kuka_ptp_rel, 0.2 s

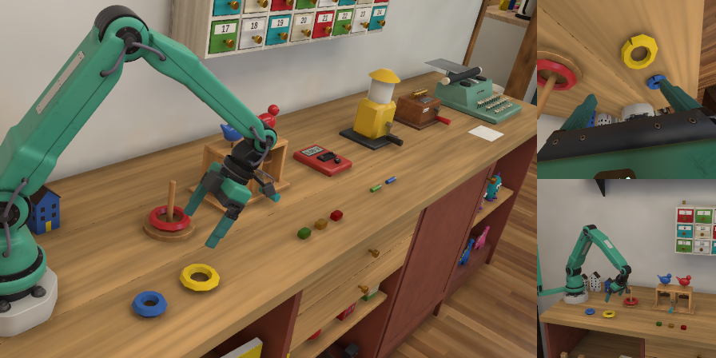R joints -23 29 101 79 -1, 337 144 995, -43 -19 -88, 40 -92 0, 110. Camera 300 -848 1636, 14 88 -46, 98 -7 16

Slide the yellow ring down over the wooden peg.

PTP_REL {A1 2.96, A2 2.42, A3 0.45, A4 -2.68, A5 0.30}
GRIP(106.0)
